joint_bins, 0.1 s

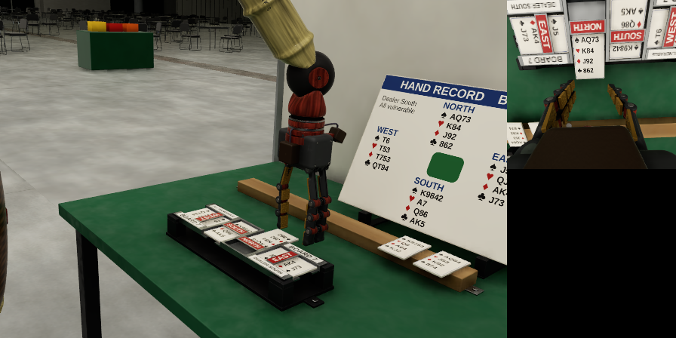R joints 26 46 28 69 0 37 156, 636 -291 912, -1 0 -100, 3 100 0, 70. Torso joints 388. Base. Camera -21 -907 1290, 63 72 -29, 76 -65 4

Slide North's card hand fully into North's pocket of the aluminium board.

126 127 128 129 128 127 130 136 128 128 128 128
